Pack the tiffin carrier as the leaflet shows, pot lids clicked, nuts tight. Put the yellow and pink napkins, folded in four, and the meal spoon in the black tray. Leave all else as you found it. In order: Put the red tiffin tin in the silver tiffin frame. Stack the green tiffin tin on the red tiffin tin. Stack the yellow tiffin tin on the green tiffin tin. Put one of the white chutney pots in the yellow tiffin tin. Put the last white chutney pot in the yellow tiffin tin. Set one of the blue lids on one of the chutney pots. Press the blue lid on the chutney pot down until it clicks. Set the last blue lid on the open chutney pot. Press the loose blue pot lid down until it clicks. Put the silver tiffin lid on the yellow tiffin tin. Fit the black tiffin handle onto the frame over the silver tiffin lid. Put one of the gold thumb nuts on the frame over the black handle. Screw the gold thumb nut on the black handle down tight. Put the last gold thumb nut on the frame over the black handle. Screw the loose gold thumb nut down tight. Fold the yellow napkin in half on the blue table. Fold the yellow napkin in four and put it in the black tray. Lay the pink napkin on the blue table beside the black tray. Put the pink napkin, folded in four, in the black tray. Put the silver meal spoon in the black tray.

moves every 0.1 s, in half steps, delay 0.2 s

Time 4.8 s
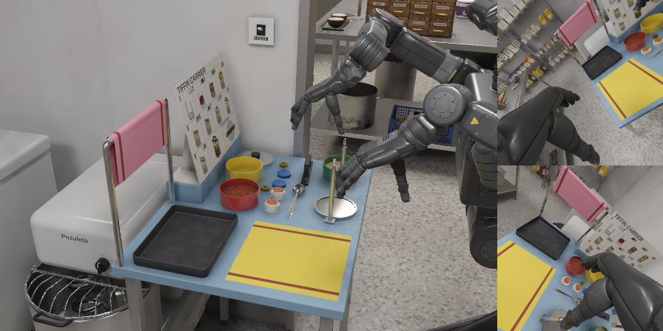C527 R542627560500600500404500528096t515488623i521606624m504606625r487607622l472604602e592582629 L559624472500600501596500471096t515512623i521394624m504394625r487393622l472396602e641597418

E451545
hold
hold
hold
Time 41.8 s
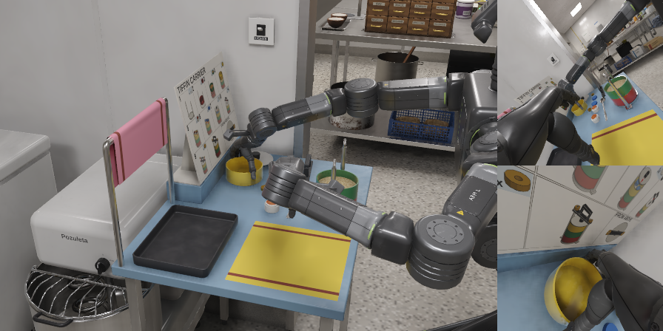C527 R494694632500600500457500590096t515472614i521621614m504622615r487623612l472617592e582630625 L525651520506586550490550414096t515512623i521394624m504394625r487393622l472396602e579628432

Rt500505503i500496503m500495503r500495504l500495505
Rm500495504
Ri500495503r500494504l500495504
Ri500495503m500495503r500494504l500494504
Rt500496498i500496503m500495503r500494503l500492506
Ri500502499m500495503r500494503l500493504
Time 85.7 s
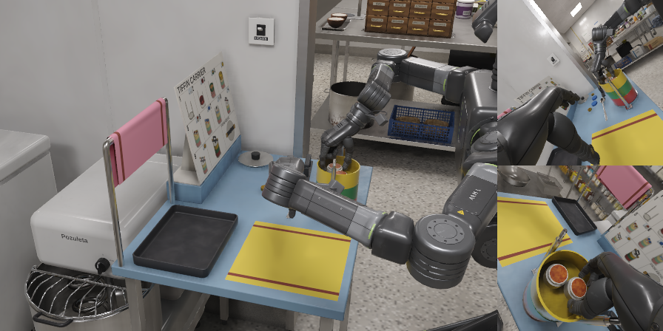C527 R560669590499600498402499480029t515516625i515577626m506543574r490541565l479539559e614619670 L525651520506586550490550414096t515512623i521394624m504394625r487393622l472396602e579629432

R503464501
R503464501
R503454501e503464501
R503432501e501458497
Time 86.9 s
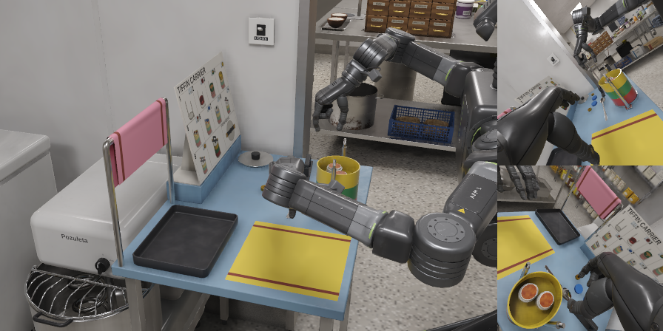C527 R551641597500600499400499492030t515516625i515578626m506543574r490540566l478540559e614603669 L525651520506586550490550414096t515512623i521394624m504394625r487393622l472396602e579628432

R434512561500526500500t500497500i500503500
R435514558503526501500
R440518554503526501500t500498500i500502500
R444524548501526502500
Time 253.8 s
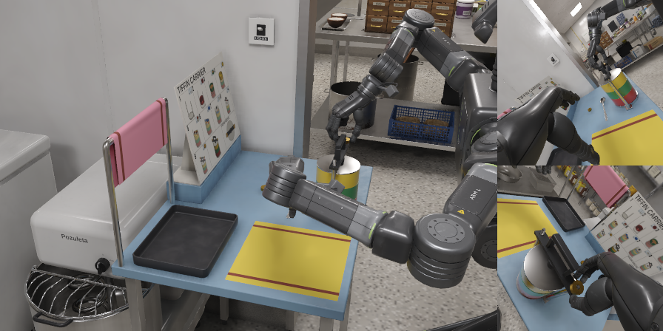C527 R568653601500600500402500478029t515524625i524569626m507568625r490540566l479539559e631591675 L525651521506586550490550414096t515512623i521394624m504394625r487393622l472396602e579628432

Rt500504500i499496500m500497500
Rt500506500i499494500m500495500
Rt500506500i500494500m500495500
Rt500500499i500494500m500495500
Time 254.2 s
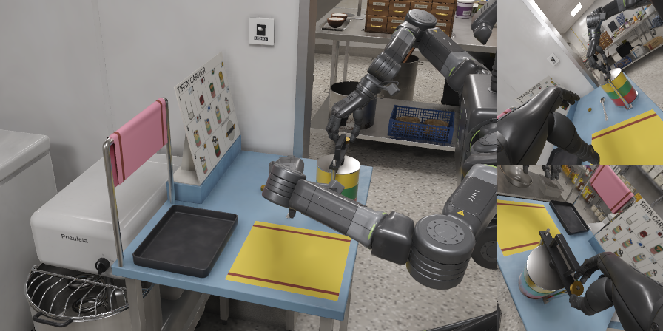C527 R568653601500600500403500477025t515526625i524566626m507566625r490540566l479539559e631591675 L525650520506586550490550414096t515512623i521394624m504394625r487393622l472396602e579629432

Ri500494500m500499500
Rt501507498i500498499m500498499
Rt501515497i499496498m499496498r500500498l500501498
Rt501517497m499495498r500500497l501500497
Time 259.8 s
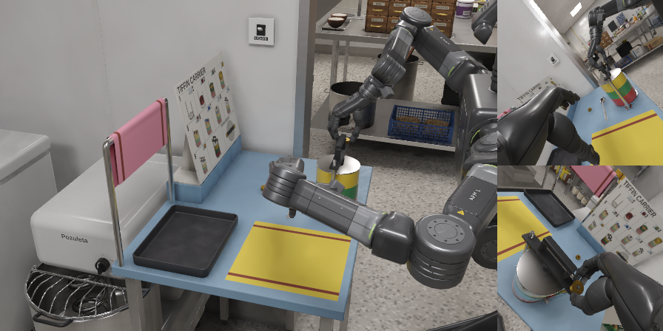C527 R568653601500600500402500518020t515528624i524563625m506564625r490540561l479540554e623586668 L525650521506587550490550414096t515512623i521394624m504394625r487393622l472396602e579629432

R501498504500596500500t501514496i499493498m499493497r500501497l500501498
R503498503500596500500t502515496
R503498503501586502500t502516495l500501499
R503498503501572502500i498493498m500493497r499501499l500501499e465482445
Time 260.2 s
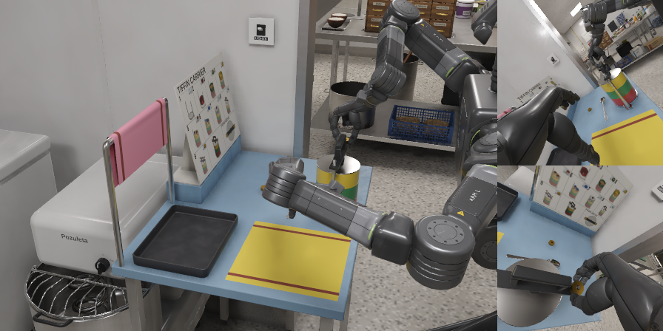C527 R568653601500600500436500576020t515528624i524562625m506563625r490541557l479540552e608580653 L525651520506586550490550414096t515512623i521394624m504394625r487393622l472396602e579629432

R503496503500548500500
R503496503500524500500e494486479
Rt502515496i499492498r500502499
hold
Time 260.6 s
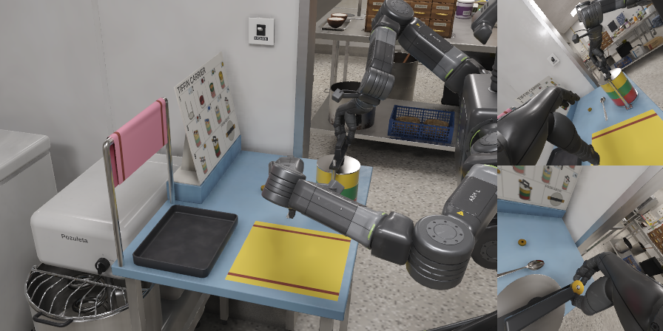C527 R568653602500600500468500595019t515528624i524563625m506563625r490541557l478541551e603577645 L525651520506586550490550414096t515512623i521394624m504394625r487393622l472396602e579629432

hold
Rt501512497i499494498m500495498
Rt500504499i499498499m500498499
Rt500499500i500501500m500501500r500499500
Rt500499500i500502500
Rt500499500i500502500m500502500
Rt500498500i500503500m500503500
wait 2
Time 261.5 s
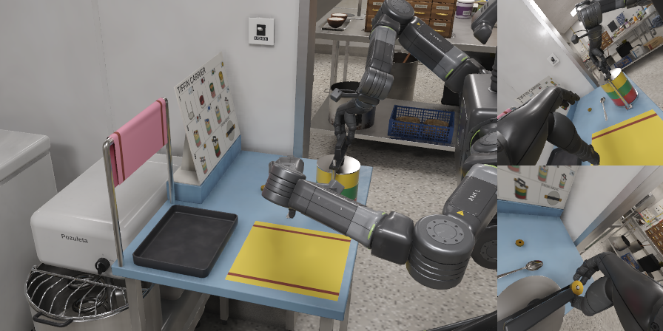C527 R568653602500600500468500595024t515526624i524565625m506565625r490542556l478541551e604577645 L525651521506586550490550414096t515512623i521394624m504394625r487393622l472396602e579629432

R501500502500498500500t500501500i500502500m500502500r500499504l500500502
R501500502500492500500t500501500r500499503l500499503
R503500501500480500500r500499507l501498506
R503500501500458500500r500499505
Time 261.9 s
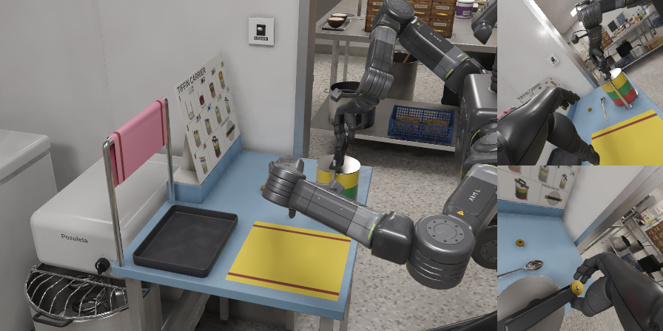C527 R568653602500600500466500594028t515525624i524568625m506568625r490541559l478541553e604577645 L525651520506586550490550414096t515512623i521394624m504394625r487393622l472396602e579629432

R503498501500434500500r500499504l501499504
R503498501500410500500r500500502l500500502e552510565
R503498501498394501500
R503498501498386501500
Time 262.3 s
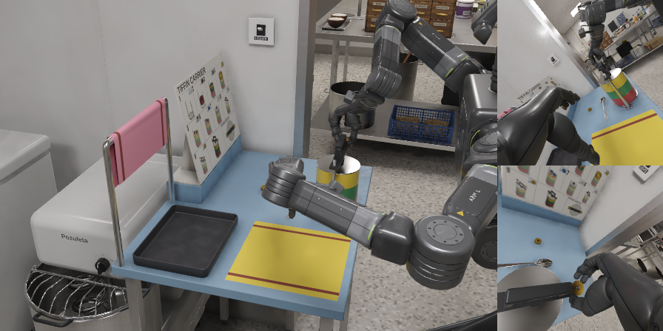C527 R568653602500600500429500570028t515525624i524568625m506568625r490540564l479539558e610578654 L525651520506586550490550414096t515512623i521394624m504394625r487393622l472396602e579629432

R502498499500386500500i499501500e589546587
R502498499500398500500r500500501l500500501
R500498500499416503500
R500498500499450503500
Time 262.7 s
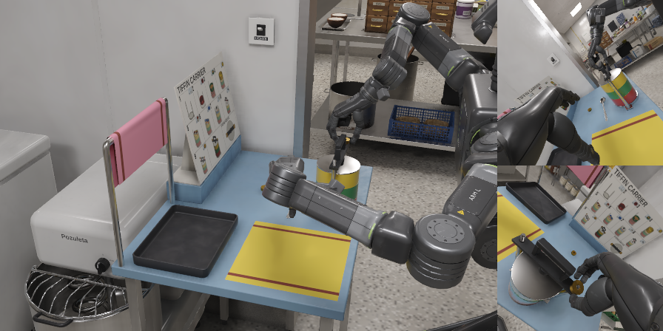C527 R568653601501600501400501499028t515525624i524569625m506568625r490541565l478539559e627587671 L525650521506586550490550414096t515512623i521394624m504394625r487393622l472396602e579629432

Rr500500501
hold
Rt500502500i500497500m500498500
Rt500504500i500495500m500496500
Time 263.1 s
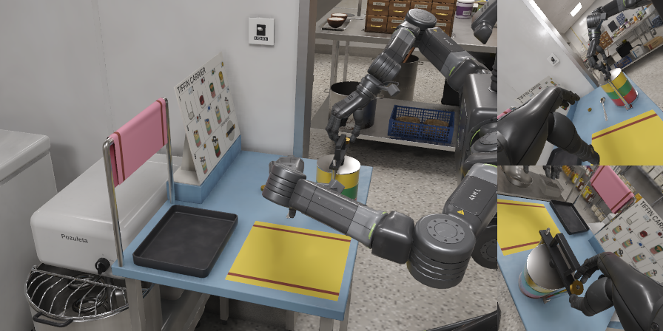C527 R568653601499600501403500477028t515525624i523569625m506568625r490540566l478539559e631590675 L525651521506586550490550414096t515512623i521394624m504394625r487393622l472396602e579629432

Rt500504500
Rt500499500i500495500m500496500
Ri500495500m500496500
Ri501500500m500496500
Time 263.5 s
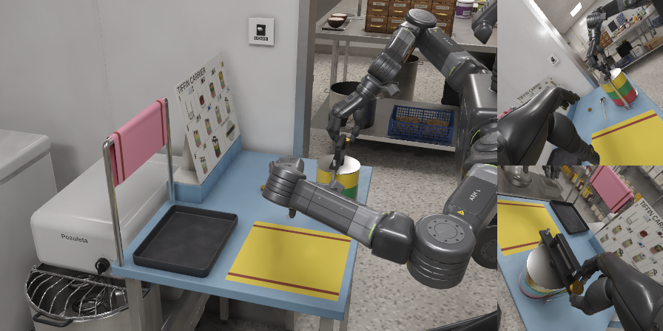C527 R568653601499600500403500477023t515526625i523565626m506565625r490540566l478539559e631590675 L525650521506586550490550414096t515512623i521394624m504394625r487393622l472396602e579629432

Rt500506499i500498499m500499499
Rt501513497i499495498m500497498r500500497l501500498
R503498501500504500500t501514497i499494498m500496498
R501498502500526500500t501510498i499495499m500496499r500500497l501501497
R501498502500552500500t501511497i499494498m500495498r500500497e465472473
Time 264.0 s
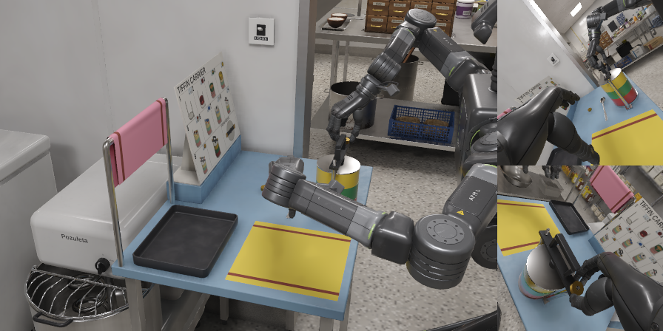C527 R568653601500600500403500477021t515527624i524563625m506563625r490540565l479539558e631590675 L525651521506586550490550414096t515512623i521394624m504394625r487393622l472396602e579629432

R501498502500576500500r500500497l500500498
R501498502500588500500t502513497i499493498m500494498r500500497l500500498
R501498504500594500500r500500497l500500498e428454428
R501498504500596500500t502515497i499492498l500501498
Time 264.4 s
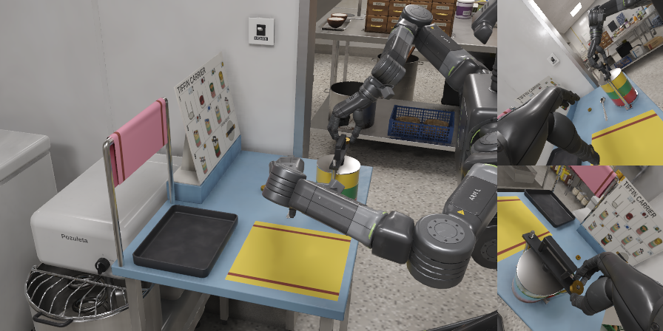C527 R568653601500600500402500518020t515528624i524563625m506563624r490540561l479540556e621584666 L525650520506587550490550414096t515512623i521394624m504394625r487393622l472396602e579629432

R503498503500596500500t502517496i498491498m500493498r500501497l500501498
R503498503500594500500t502518495i498491497l500501498
R503498503500582500500t503517495m499493497l500501498
R503498503500562500500r499501499e470494456
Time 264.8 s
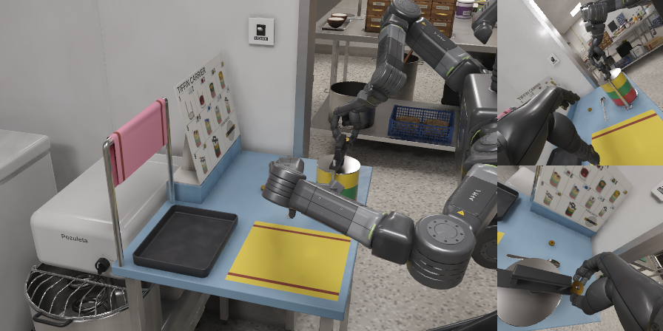C527 R568653602500600500435500576019t514528624i524563626m506562625r490541558l478541553e607578651 L525651520506586550490550414096t515512623i521394624m504394625r487393622l472396602e579628432

R503498503500536500500
hold
Rr500501499
hold
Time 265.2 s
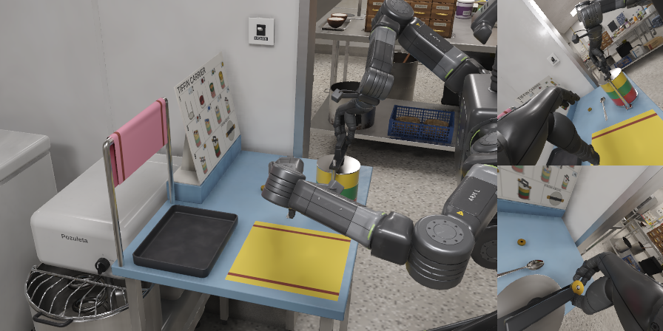C527 R568653602500600500468500595019t515528624i524562625m505562625r490542557l478542551e603577645 L525651520506586550490550414096t515512623i521394624m504394625r487393622l472396602e579629432

hold
Rt501509498i499495499m500497499
Rt499500500i500499500m500500501
Rt500499500i500501500m500501500
Rt500499500i500502500m500502500
Rt500499500i500502500m500502500
Rt500498500i500503500m500503500
Rt500497500i500503500m500503500
hold
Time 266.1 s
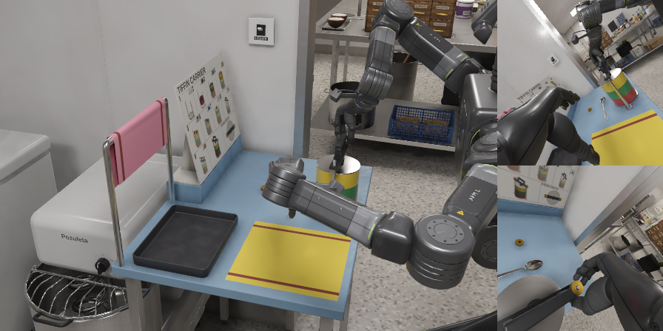C527 R568653602500600500468500595025t515525625i524565626m505564625r490543556l478542551e603577645 L525651521506586550490550414096t515512623i521394624m504394625r487393622l472396602e579629432

Rt500500499i500502500m500503500r500498503l500499501
Rt500501500r500498506l501498505
R501498502500478500500m501502500r500498506l500499504
R501500502500440500500t500501500r500500503l500499503
R503498501498410501500r500500502l500500502
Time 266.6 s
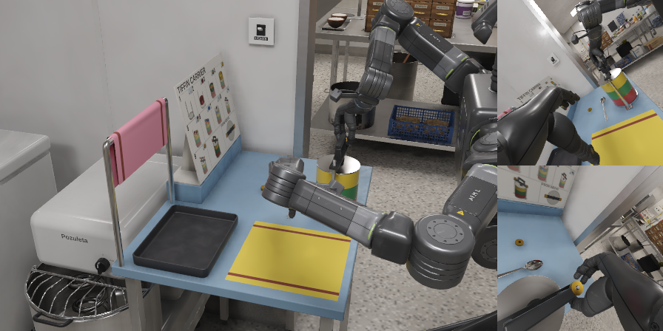C527 R568653602500600500467500594029t515524624i524568626m505568625r490540560l478540554e604577646 L525651520506586550490550414096t515512623i521394624m504394625r487393622l472396602e579629432

R503498501498394501500r500500502e565516577
R503498501500388500500l501500502
R502498499501386502500r500500502
R502498499498392501500r500500502l500500502
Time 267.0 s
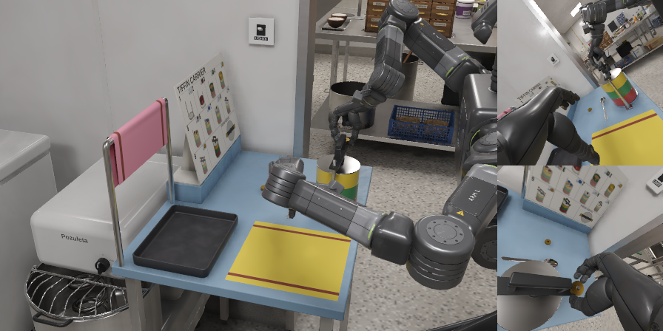C527 R568653602501600500416501554029t515524624i524569626m506569625r490540563l478540557e616581662 L525650521506586550490550414096t515512623i521394624m504394625r487393622l472396602e579628432

R502498499498404501500r500500502e576542560
R500498500499432503500
R500498500499468503500l501499501
hold
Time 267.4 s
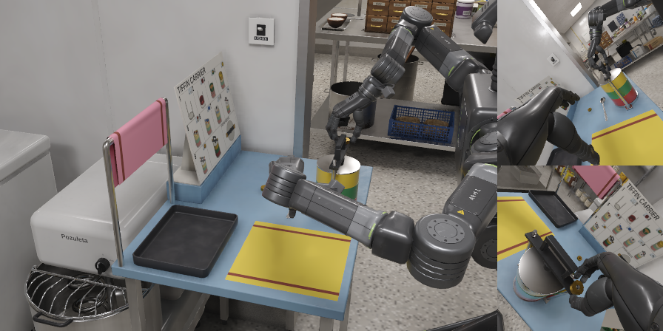C527 R568653601500600500401500485029t515524624i524569626m506569625r490540566l478540559e631590674 L525650521506586550490550414096t515512623i521394624m504394625r487393622l472396602e579628432

hold
Rt500505500i499494500m500495500
hold
Rt501500500i500494500
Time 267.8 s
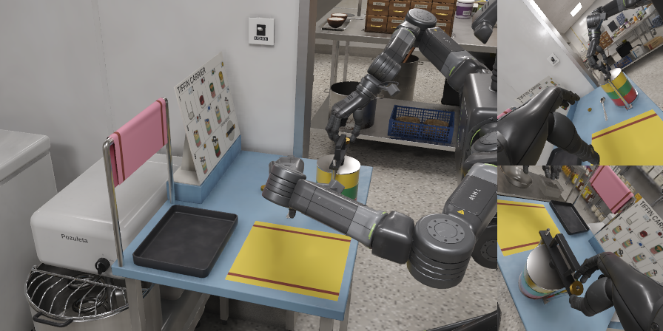C527 R568653601499600500403499477029t515524624i524568626m506569625r490540566l479539560e631590675 L525651520506586550490550414096t515512623i521394624m504394625r487393622l472396602e579628432

Rt500499500i500494500m500495500
Ri500499499m500495500
Rm500495500
Rt500507499i499496499m500499499
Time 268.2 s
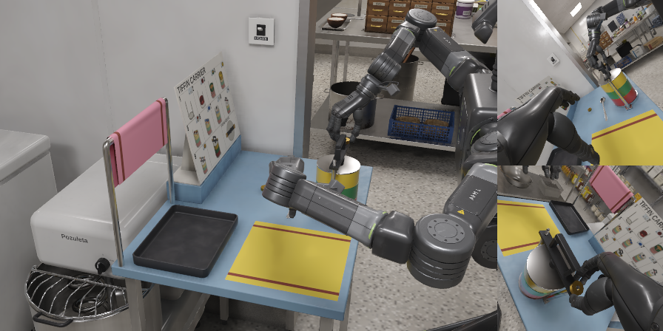C527 R568653601499600500403499477023t515525625i524562626m506563625r490540566l479539560e631590675 L525651521506586550490550414096t515512623i521394624m504394625r487393622l472396602e579628432

Rt501513497i499492499m500497498r500500497l500500498
Ri499493499
Rt501512497i499492498m499495498r500500497l501500497
R503498501500514500500t501513497r500500497l501501497
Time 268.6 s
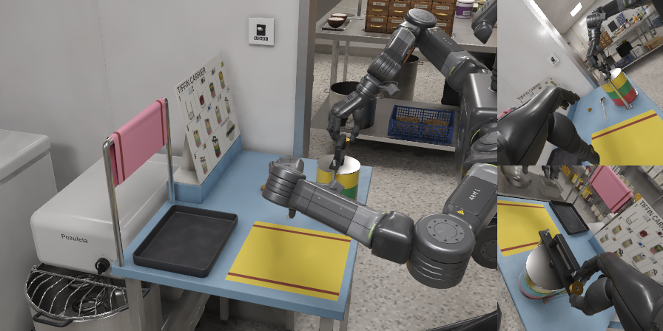C527 R568653601499600500403499477020t515526624i524562626m507562625r490540565l479539559e631590675 L525651521506586550490550414096t515512623i521394624m504394625r487393622l472396602e579628432

R503500501499540498500i499491497r500500497
R503500501499564498500t502513497r500500497l500500498
R501500504500582500500t503514497i498491497m500494498r500500497l500500498e437458445
R503498503502592499500t504516496i498490497m500494497l500500498
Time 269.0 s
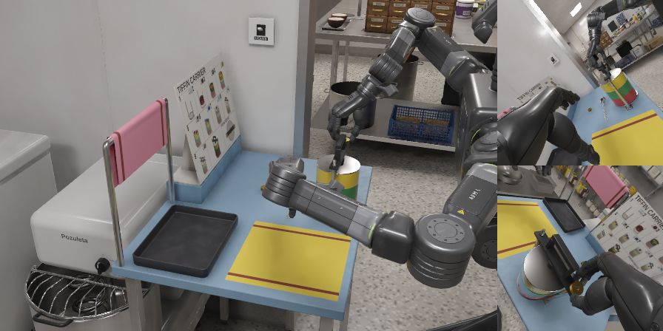C527 R568653601500600499400500495019t513527624i524561626m506562625r490540561l479540555e626588671 L525650521506587550490550414096t515512623i521394624m504394625r487393622l472396602e579628432

R503498503502596499500t505517495m500493497r500501497l500501498
R503500503500596500500t504517495i498489496l500501498e429468421
R503498503500596500500
R503498503500588500500
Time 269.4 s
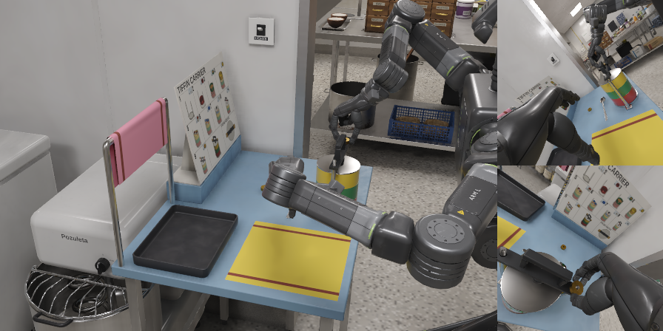C527 R568653602500600500418500557019t514527624i525561626m506561625r490540558l479540553e612579657 L525651520506586550490550414096t515512623i521394624m504394625r487393622l472396602e579628432

R503498501500574500500r499501499l500501499
R503498501500550500500
hold
Rt504517495r500502499
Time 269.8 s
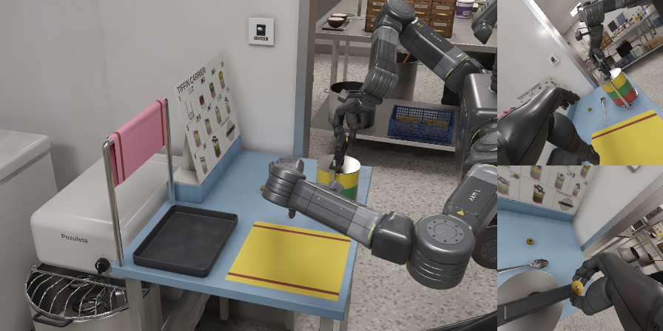C527 R568653602500600500463500593019t514527624i525561626m506561625r490541557l478541551e603578646 L525651520506586550490550414096t515512623i521394624m504394625r487393622l472396602e579628432

R503498501500500500500
hold
Rt503513496i498491497m500496498
Rt501504499i499497499m500499499
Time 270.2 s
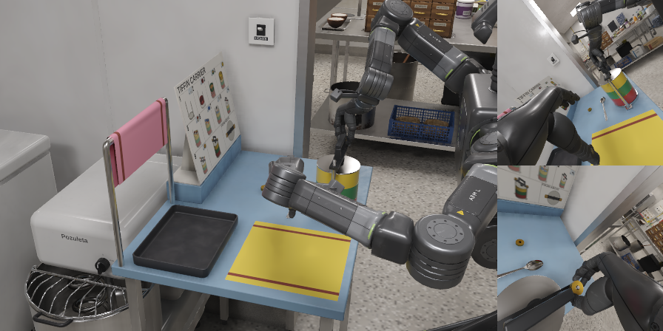C527 R568653602500600500468500595019t515527624i525561626m506561625r490543556l478542551e603578646 L525651521506586550490550414096t515512623i521394624m504394625r487393622l472396602e579628432

Rt500499500i500501500m500501500r500499500
Rt500499500i500501500m500501500
Rt500498500i500502500m500502500
Rt500498500i500502500m500502500
Rt500496500i500504500m500504500
Rt500498500i500504500m500504500r500500501l500500501
Rt501501500i499504500m500504500r500498503l500499504
Rr500499506l500499503
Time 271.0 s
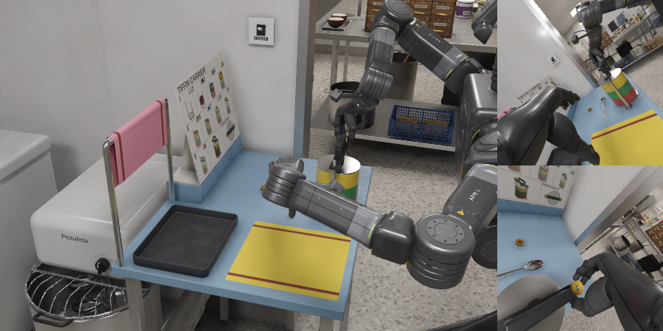C527 R568653602500600500468500595028t514523624i525566626m506566625r490542556l478542551e603578646 L525651520506586550490550414096t515512623i521394624m504394625r487393622l472396602e579628432

R503498501500494500500r500499504l501498505
R501498502500460500500r500500503l500499503
R501498502500424500500r500500502l500500503e538502547
R503498501500400500500r500500502l500500502
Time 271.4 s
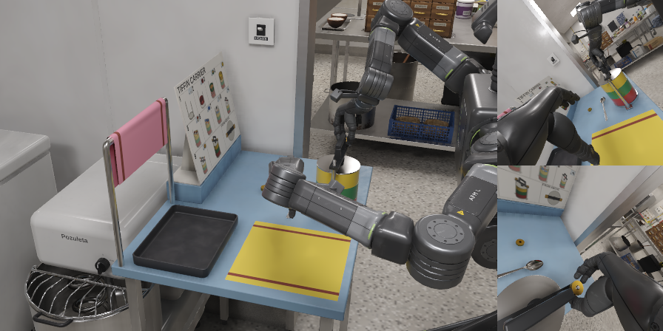C527 R568653602500600500464500593029t515524624i524569626m506569625r490541561l478540556e604578648 L525651520506586550490550414096t515512623i521394624m504394625r487393622l472396602e579628432

R503498501498390501500r500500502e574522582
R503498501498386501500r500500502l501500501
R503498501500386500500r500500502l501500501
R502500499501398502500r500500502e579544568
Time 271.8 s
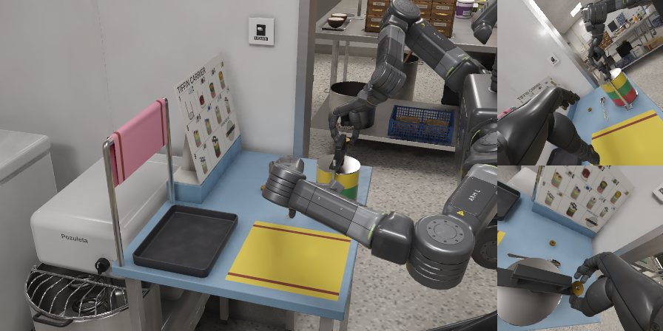C527 R568653602501600500411501546030t515524624i524569626m506569625r490541564l478540558e619583664 L525651521506586550490550414096t515512623i521394624m504394625r487393622l472396602e579629432

R502498499499416503500
R500498500498450501500l500499501
R500498500498482501500
hold
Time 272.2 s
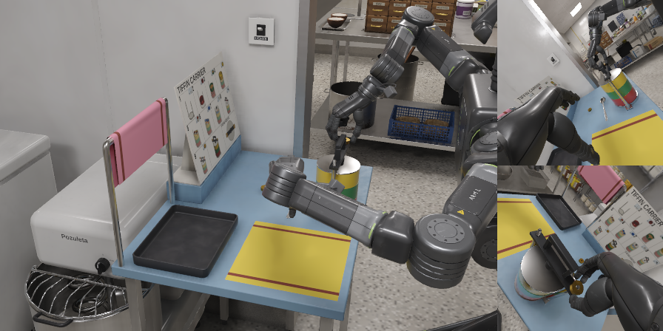C527 R568653601500600500402500480029t515524624i524569626m506569625r490541566l479540559e631590674 L525650521505586550490550414096t515512623i521394624m504394625r487393622l472396602e579629432

Rt500503500i500496499m500498500
Rt500505500i500494499m500496500
Rt500501500i500494500
Rt500499500i500496500m500496500
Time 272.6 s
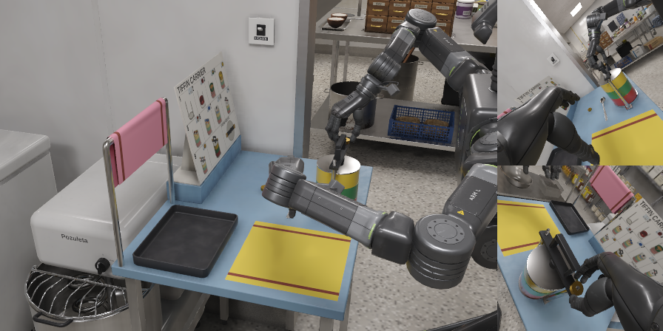C527 R568653601499600500403500477027t515525624i524567625m506568625r490541566l479539560e632590675 L525651520506586550490550414096t515512623i521394624m504394625r487393622l472396602e579629432

Ri500496500m500496500
Ri499500500m500496500
Ri500501500m500496500
Rt500505499i500498499m500499499
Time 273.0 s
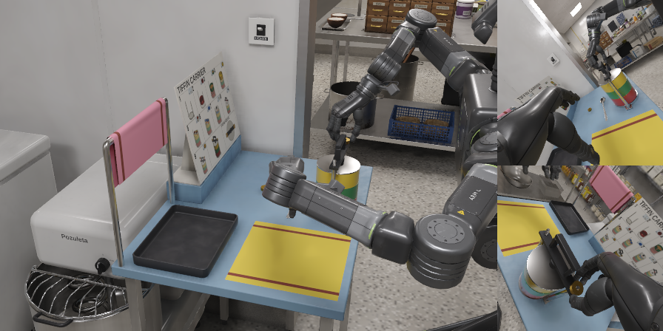C527 R568653601499600500403499477023t515524625i524562625m506563625r490541566l479539560e631590675 L525651520506586550490550414096t515512623i521394624m504394625r487393622l472396602e579629432

Rt501511498i500495499m500497499r500500498l500501498
Rt501512498i499494499m500497498r500500497l501500497
R503498501500504500500t501512498m500495498l501501497
R501500502500526500500t501512497i499494498r500500497l501501497
R501500502500552500500r500500497
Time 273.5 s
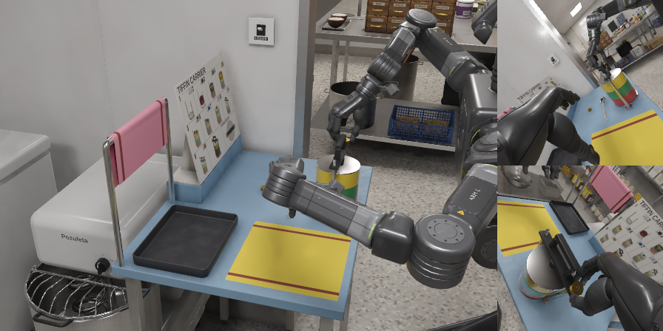C527 R568653601500600500403500477021t515526624i524562626m506562625r490540564l479539558e631590675 L525650521506586550490550414096t515512623i521394624m504394625r487393622l472396602e579629432

R501500504500576500500l500500498
R501500504500588500500r500500497l500500498e431456440
R501498504500596500500
R501498504500596500500t502513497i498493498m500494498r500501497l500501498
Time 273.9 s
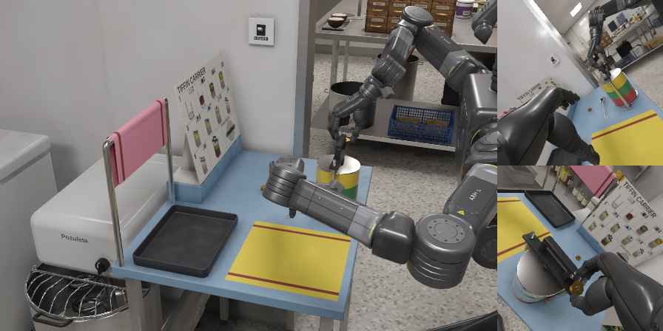C527 R568653601500600500402500518020t514527624i524561625m506562625r490540560l479540555e621584667 L525650520506587550490550414096t515512623i521394624m504394625r487393622l472396602e579628432

R503500503500596500500t502511497i499494498l500501498e432472422
R503498503500594500500
R503498503500580500500r499501498l500501498
R503498503500562500500
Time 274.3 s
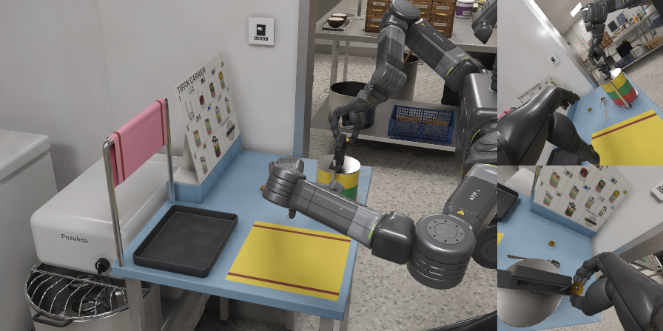C527 R568653602499600500436500577020t515526624i524561625m507562625r490541557l479541552e607578651 L525651520506586550490550414096t515512623i521394624m504394625r487393622l472396602e579628432

R503498503500534500500
R503498501500512500500
hold
hold
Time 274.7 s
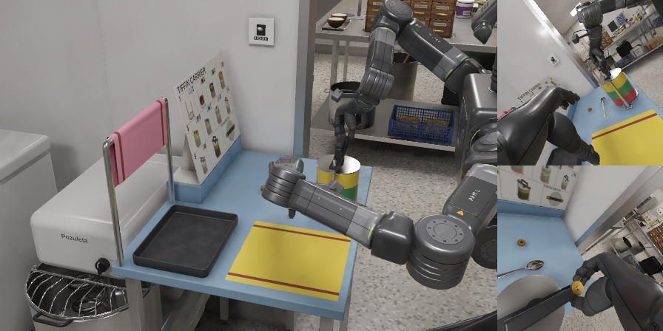C527 R568653602500600500468500595020t515526624i524561625m507562625r490542556l478542551e603578646 L525651520506586550490550414096t515512623i521394624m504394625r487393622l472396602e579628432

hold
Rt501506499i499497499m500497499
Rt500499500i500499500m500499500
Ri500501500m500501500
Rt500498500i500502500m500502500
Rt500498500i500503500m500503500
Rt500498500m500503500
Ri500504500m500504500r500499502l500499501
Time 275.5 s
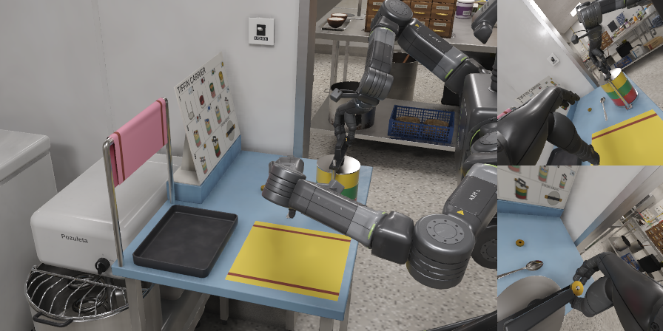C527 R568653602500600500468500595026t514523624i524564625m507565625r490542556l478542551e603578646 L525651520506586550490550414096t515512623i521394624m504394625r487393622l472396602e579628432

Rt501501500i500504500m500504500r500497503
R503500503500496500500t501502500r500499506l501498505
R503500503500488500500r500500504l501499504
R503500501500470500500i499501500r500500503l501498504
R503498501500446500500r500500502l501499503
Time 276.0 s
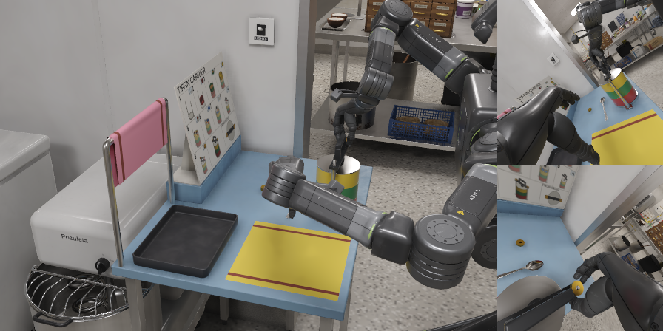C527 R568653602500600500466500594030t515524624i524568625m507569625r490540560l478540554e603579647 L525651520506586550490550414096t515512623i521394624m504394625r487393622l472396602e579628432

R501498502500422500500r500500502e544502551
R501498502500400500500r500500502l500500502
R502498499500388500500r500500502
R504498499498386501500r500500502l500500501e588544590
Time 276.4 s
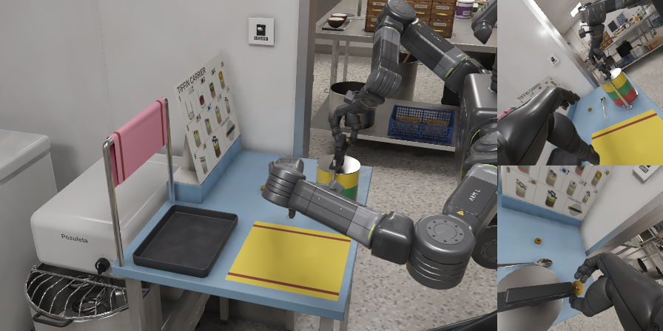C527 R568654602500600500429500570029t515524624i523569625m507569625r490540563l479539557e612580657 L525651520506586550490550414096t515512623i521394624m504394625r487393622l472396602e579629432

R502498499498394501500l500500501
R503498501498406501500
R500498500499432503500r500500501
R500498500499468503500
